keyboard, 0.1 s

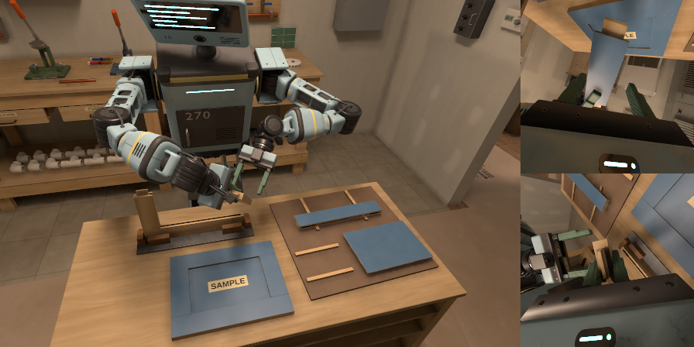R -54 612 669, 48 73 48, -29 65 -71, 19. L -19 626 724, -33 56 -76, 94 11 -33, 73. Base. Camera 869, 2 62 78, 100 -3 0

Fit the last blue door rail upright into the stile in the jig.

R> a1 f3 w8 k3 q3 x19 L> d11 r6 w3 i2 q3 j1
